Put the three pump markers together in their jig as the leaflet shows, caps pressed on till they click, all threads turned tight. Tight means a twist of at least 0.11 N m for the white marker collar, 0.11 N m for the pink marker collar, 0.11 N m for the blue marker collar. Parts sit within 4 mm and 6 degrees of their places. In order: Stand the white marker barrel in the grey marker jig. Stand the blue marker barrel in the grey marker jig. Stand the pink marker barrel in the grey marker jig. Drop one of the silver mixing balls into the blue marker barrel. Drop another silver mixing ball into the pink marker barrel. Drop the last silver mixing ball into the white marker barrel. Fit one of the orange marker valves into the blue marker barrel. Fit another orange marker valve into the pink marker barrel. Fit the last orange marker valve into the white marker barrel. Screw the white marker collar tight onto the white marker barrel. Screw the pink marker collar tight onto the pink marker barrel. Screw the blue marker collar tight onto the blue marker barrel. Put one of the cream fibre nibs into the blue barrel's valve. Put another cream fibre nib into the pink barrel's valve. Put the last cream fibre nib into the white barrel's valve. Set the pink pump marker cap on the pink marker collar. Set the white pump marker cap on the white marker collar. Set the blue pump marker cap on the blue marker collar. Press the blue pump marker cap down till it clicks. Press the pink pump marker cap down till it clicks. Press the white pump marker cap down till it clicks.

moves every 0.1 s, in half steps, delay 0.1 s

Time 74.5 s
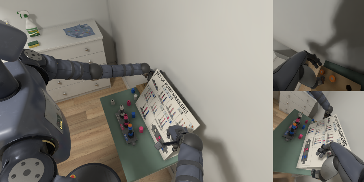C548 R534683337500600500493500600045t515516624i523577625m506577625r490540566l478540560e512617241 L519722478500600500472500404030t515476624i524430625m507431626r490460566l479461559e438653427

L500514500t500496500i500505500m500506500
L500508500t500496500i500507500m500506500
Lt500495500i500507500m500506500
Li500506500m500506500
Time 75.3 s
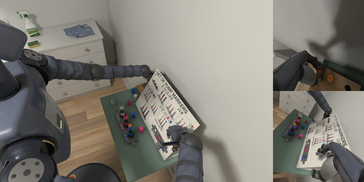C548 R534683337500600500493500600045t515516624i523577625m506577625r490540566l478540560e512617241 L519725478500600500472500404012t515470625i525444626m506442626r490460566l479461559e440653425

Lt501488498i499503498m500507498r500499498l500500498
L499496498t501488498r500500497l501500497
L499480498i499504498r500500497
L498460501r500500497l501499497e481496521
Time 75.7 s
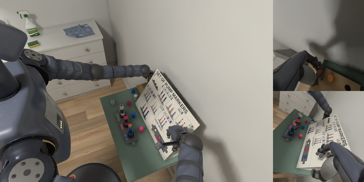C548 R534683337500600500493500600045t515516624i523577625m506577625r490540566l478540560e512617241 L519724478500600500472500404010t515468625i524444626m506443626r490460563l479461557e439653426

L492438512r500500497
L483420523498498501500r500500497l500500498
L475412526498496501500m499507497r500500497l500500498
L473408523500496500500t501488497i499505499l500500498
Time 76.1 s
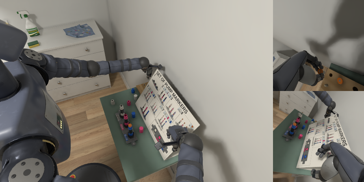C548 R534683337500600500493500600045t515516624i523577625m506577625r490540566l478540560e512617241 L516710481500600500473500404010t515468625i524444626m506443626r490460560l479460554e434652432

L470410505t501487496i498506498m500508496r500499498l500499498
L470410484r500499498
L472416461l500499499e466492524
L472424445i499506498r499499499l500499499
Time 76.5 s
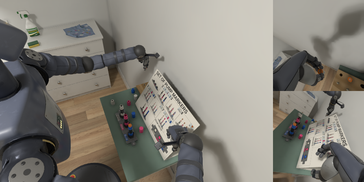C548 R534683337500600500493500600045t515516624i523577625m506577625r490540566l478540560e512617241 L510690481500600500474500403009t516468625i524444626m507443626r490459557l479459552e425650439

L474432433
L475440424
L472450418r500499499
L471460414
